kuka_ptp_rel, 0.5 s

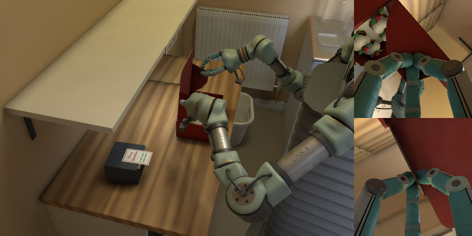R joints 23 10 -17 119 45 -87 -3, 592 -82 183, 80 39 -46, 13 62 77, 1, tips 0 -6 147, 11 6 146, -7 4 146. L joints 39 47 -47 117 67 -52 -88, 550 121 172, 59 -62 -51, 80 51 30, 0, tips 0 7 147, 6 -5 147, -6 -4 147. Torso joints 469. Base. Camera 151 979 886, 36 -68 -64, -88 -47 1

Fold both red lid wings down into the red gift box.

R: PTP_REL {A1 -9.28, A2 2.08, A3 0.03, A4 3.13, A5 -6.42, A6 13.58, A7 -5.74}
R: GRIP(0.0)
R: SET_middle({middle_x 1.0, middle_y 0.0, middle_z -0.5})
L: PTP_REL {A1 3.36, A2 1.77, A3 -5.69, A4 -1.80, A5 8.86, A6 0.71, A7 -18.83}
